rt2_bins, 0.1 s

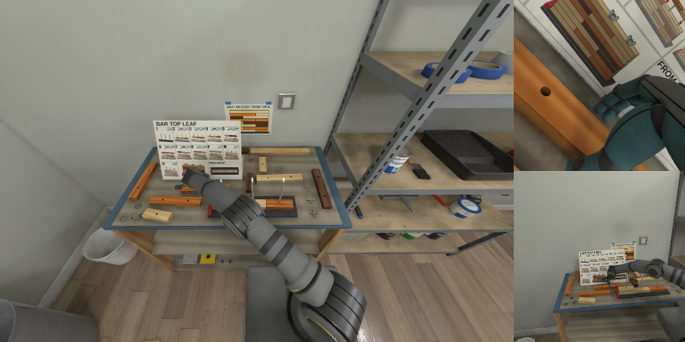R 543 416 37, 0 0 -100, 100 2 0, 55, tips 12 5 105, 17 72 105, 4 73 105. Base. Head 0 47. Camera 20 160 712, 68 0 -73, 0 -100 0

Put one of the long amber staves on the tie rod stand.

0 128 128 127 128 128 128 81 128 128 128 128 128 128 128 128 128 128 128 128 128 128
